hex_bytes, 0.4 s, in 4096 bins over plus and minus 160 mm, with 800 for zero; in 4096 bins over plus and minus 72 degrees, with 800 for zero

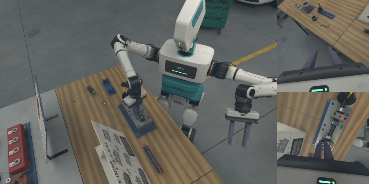R -54 894 652, -1 100 0, 76 0 65, 9. L 440 833 409, -6 82 -57, -96 10 25, 50. Base. Camera 1025, -4 73 68, 100 5 0

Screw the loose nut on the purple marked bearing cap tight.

8017FF8007FB7FA80BCF78008008008008008009C4800800800
